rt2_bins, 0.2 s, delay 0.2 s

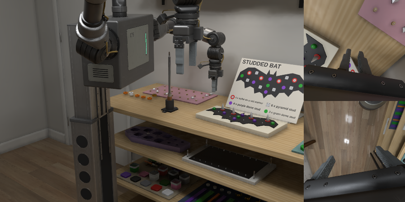R 477 -416 450, 0 0 -100, 0 100 0, 110. L 327 599 103, 0 -1 -100, 2 100 -1, 20. Base. Camera 804 -1465 679, -37 88 -29, 92 38 -2

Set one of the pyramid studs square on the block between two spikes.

0 128 128 128 128 128 128 0 111 159 128 129 127 158 198 128 128 128
